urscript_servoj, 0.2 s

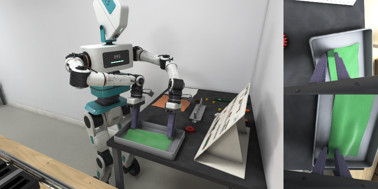R joints 87 23 -102 104 79 -88 64, 418 -100 31, 6 -18 -98, 33 -93 19, 22. L joints 85 4 -102 47 -76 60 -121, 614 -29 29, 11 -32 -94, 31 -89 34, 22. Torso joints 394. Base. Camera 1081 -645 538, -69 63 -35, 68 73 -3
servoj([1.5139, 0.3932, -1.7725, 1.8165, 1.3767, -1.5391, 1.1098]) # right
rq_move(211) # right
servoj([1.4778, 0.0670, -1.7733, 0.8290, -1.3218, 1.0485, -2.1043]) # left
rq_move(210) # left
set_torso([0.394])
set_base([0.000, 0.000, 0.0000])

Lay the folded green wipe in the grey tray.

servoj([1.5245, 0.3996, -1.7543, 1.8238, 1.3954, -1.5459, 1.1056]) # right
rq_move(205) # right
servoj([1.4984, 0.0738, -1.7732, 0.8455, -1.3168, 1.0699, -2.0914]) # left
rq_move(204) # left
set_base([0.000, 0.000, 0.0002])
